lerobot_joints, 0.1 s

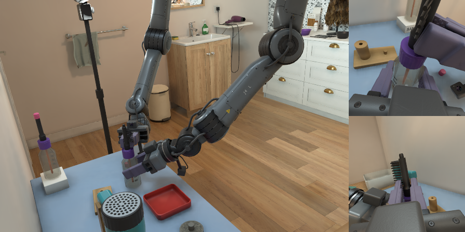R joints 5 8 -22 45 -25 57 -9, 478 -82 147, 77 59 22, 61 -79 0, 17. L joints 18 3 -45 43 -19 13 4, 485 -77 61, 48 -76 -44, -84 -54 1, 49. Torso joints 742. Base. Camera 979 565 555, -69 -62 -39, -64 76 -8
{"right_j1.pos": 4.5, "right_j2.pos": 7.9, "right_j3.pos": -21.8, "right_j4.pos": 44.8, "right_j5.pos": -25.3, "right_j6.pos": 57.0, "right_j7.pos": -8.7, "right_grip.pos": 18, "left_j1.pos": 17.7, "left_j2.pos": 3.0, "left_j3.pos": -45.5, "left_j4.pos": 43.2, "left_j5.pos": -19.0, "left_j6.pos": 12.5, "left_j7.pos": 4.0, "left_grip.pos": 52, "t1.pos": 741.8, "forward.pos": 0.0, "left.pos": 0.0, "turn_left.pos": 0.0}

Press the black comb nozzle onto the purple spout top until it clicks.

{"right_j1.pos": 4.0, "right_j2.pos": 7.8, "right_j3.pos": -21.4, "right_j4.pos": 44.9, "right_j5.pos": -24.9, "right_j6.pos": 54.9, "right_j7.pos": -8.8, "right_grip.pos": 0, "left_j1.pos": 17.4, "left_j2.pos": 3.2, "left_j3.pos": -45.5, "left_j4.pos": 43.8, "left_j5.pos": -18.7, "left_j6.pos": 12.5, "left_j7.pos": 3.6, "left_grip.pos": 43, "t1.pos": 740.7, "forward.pos": 0.0, "left.pos": -0.1, "turn_left.pos": 0.0}
